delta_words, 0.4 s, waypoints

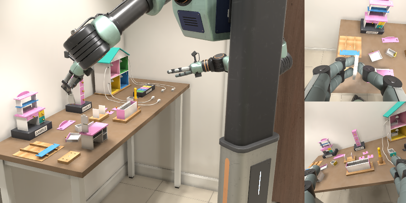R 106 438 1786, -94 26 23, 30 28 91, 126, tips 0 -75 146, 12 74 147, -12 74 147. L -322 393 1361, -52 81 27, 40 -4 91, 0, tips 0 9 144, 12 -7 146, -12 -8 146. Base. Camera 682, 0 31 95, 100 1 0

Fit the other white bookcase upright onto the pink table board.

R up 2 near 4 L near 4 tipaway 0 open 1t500473483i500523487m500522488 B511489500
